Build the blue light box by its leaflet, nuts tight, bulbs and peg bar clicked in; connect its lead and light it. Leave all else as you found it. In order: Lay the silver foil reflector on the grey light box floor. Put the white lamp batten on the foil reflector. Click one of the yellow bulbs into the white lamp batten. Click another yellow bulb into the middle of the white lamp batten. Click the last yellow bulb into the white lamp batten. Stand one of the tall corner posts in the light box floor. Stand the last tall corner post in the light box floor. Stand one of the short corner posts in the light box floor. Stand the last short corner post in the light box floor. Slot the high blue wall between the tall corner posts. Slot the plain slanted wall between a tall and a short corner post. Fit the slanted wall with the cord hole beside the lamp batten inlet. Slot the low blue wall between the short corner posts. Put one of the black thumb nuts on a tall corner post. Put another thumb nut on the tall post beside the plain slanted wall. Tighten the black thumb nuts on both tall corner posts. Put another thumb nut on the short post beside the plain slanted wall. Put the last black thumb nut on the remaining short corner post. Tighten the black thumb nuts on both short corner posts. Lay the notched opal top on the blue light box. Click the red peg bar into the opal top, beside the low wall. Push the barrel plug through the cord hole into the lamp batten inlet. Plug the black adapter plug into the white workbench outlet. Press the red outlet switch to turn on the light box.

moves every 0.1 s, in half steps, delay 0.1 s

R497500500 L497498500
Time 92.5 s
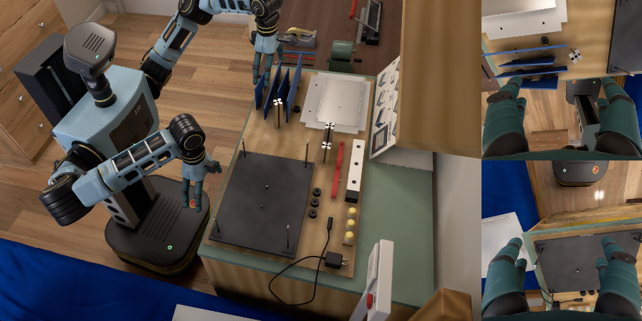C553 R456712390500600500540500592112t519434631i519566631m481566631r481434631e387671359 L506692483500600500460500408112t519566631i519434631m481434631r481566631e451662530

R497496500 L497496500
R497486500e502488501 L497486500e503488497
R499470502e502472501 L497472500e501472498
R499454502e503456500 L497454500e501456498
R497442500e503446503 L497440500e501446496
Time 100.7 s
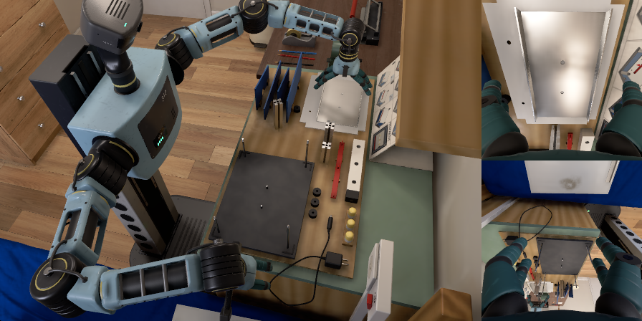C553 R482698323506595531402500520100t519442631i519558631m481558631r481442631e404664308 L570728494500600500596500472112t519589617i519412617m481412617r481588618e497663515

hold
hold
hold
R496498502 L496498502
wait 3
R499498502 L497498500
hold
hold
L500518500
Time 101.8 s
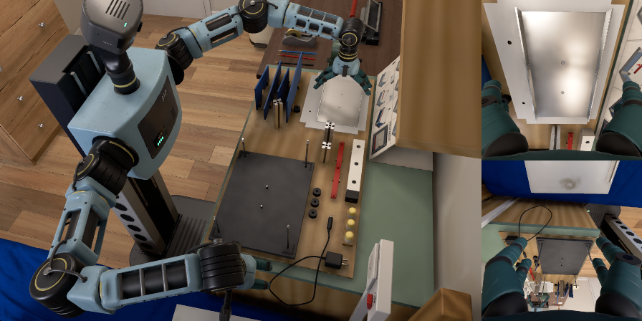C553 R482698323506595531402500520100t519442631i519558631m481558631r481442631e404664308 L570728494500600500596500471112t519589617i519412617m481412617r481588618e496663515

L500536500
L500552500
L500554500
L500550500
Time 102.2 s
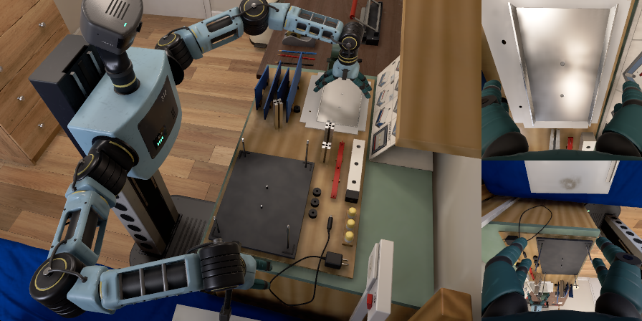C553 R482698323506595531402500520100t519442631i519558631m481558631r481442631e404664308 L570734494500600500596500472112t519589617i519412617m481412617r481588618e497666514

L497540500
L497524500
L496512502500498500500
hold
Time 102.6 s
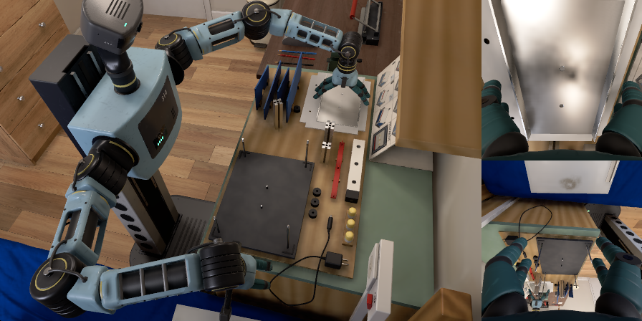C553 R482698323506595531402500520100t519442631i519558631m481558631r481442631e404664308 L570740494500600500596500471112t519589617i519412617m481412617r481588618e498668513

hold
hold
Lt500488508i500513508m500513508r500487508
hold
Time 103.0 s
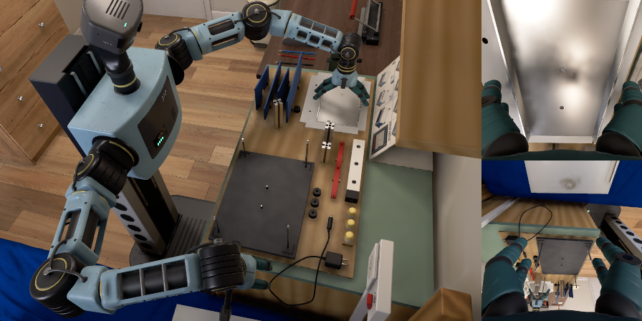C553 R482698323506595531402500520100t519442631i519558631m481558631r481442631e404664308 L570741494500600500596500472112t519588618i519412618m481412618r481587618e498669513

Lt500489506i500512507m500512507r500488507
Li500507504m500507504r500496502
Lt500494503r500495503
Lt500489505i500513506m500513506r500487506
Lt500484507i500520508m500521508r500479508
Li500522508m500522508r500479508
Lt500485506
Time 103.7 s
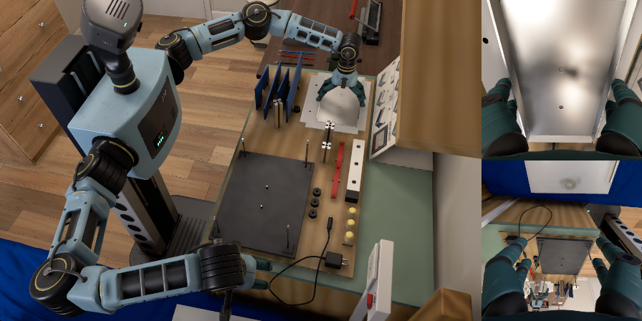C553 R482698323506595531402500520100t519442631i519558631m481558631r481442631e404664308 L570740494500600500596500472112t519576625i519424625m481424625r481575625e498669513

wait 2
L499470502
L499434502
L499394502
L496372499
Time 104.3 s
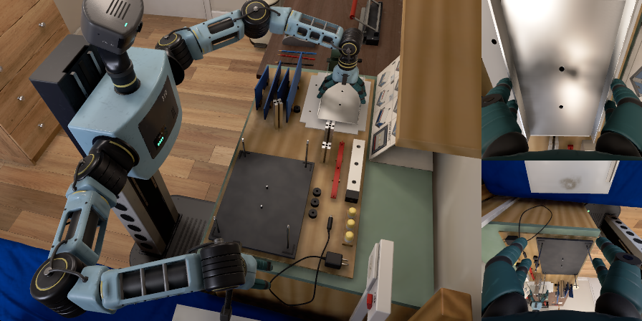C553 R482698323506595531402500520100t519442631i519558631m481558631r481442631e404664308 L570735494500600500596500472112t519575625i519424625m481424625r481575625e497667514

L489362488
L479364475
L460382452e484442500
L442408429e479446506
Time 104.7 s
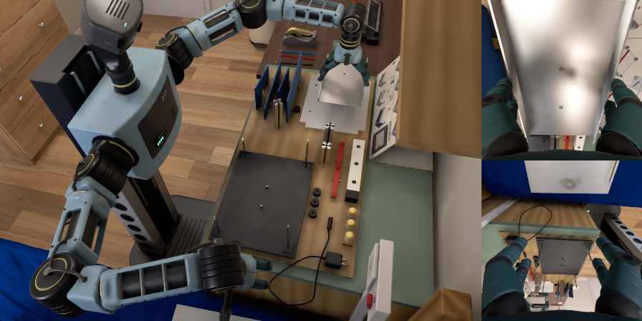C553 R482698323506595531402500520100t519442631i519558631m481558631r481442631e404664308 L569713492500600500596500472112t519575625i519424625m481424625r481575625e495659515

L424440407
L417468393
L412486387
L410496385
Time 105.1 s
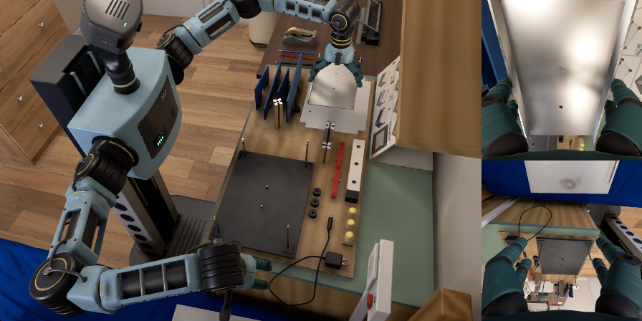C553 R482698323506595531402500520100t519442631i519558631m481558631r481442631e404664308 L557703476501600501596499472112t519575625i519424625m481424625r481575625e492651517

L407500386499502502500
L407500386e502476473
L407500386
L409500384
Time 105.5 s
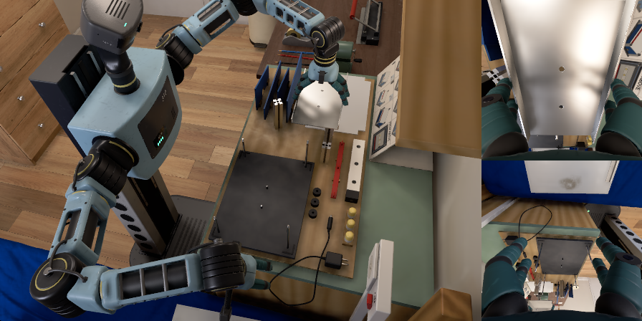C553 R482698323506595531402500520100t519442631i519558631m481558631r481442631e404664308 L541703455501600501596499472112t519575625i519424625m481424625r481575625e491646514

L409500384
L409500384
L409500384
L407500386e505478424
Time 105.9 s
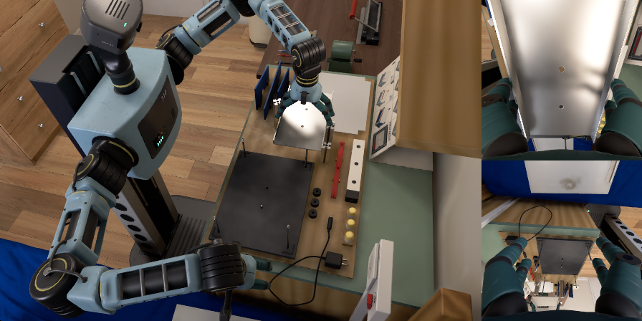C553 R482698323506595531402500520100t519442631i519558631m481558631r481442631e404664308 L527703436501600501596500472112t519575625i519424625m481424625r481575625e493642505

L407500386e503478417
L407500386e500480412
L409500384e497486405
L409504387e493490401
